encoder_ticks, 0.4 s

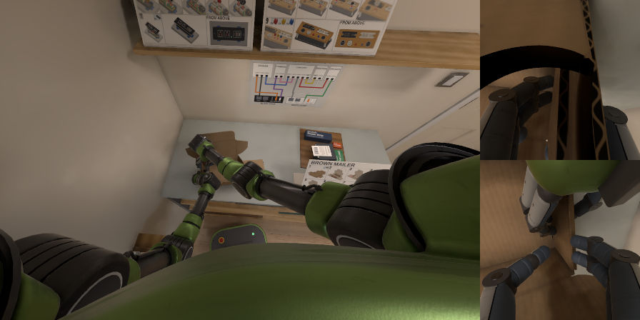R joints -35 35 41 -14 -87 -50, 553 125 87, 3 37 -93, 5 93 37, 25, tips 0 -21 145, 12 21 146, -12 21 146. L joints -24 -2 74 -56 -70 -32, 529 151 29, 61 0 -79, -1 100 0, 5, tips 0 7 143, 12 -15 147, -12 -15 147. Torso joints 759. Base. Camera 93 -11 965, 46 -8 -88, -18 -98 0
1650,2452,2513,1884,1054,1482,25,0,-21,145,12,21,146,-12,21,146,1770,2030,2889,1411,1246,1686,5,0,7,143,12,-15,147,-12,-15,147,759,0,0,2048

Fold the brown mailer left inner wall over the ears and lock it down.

1651,2466,2446,1877,1092,1495,12,0,-21,145,12,18,146,-12,16,146,1772,2031,2890,1413,1245,1683,0,0,1,140,12,-10,145,-12,-7,144,757,0,0,2048
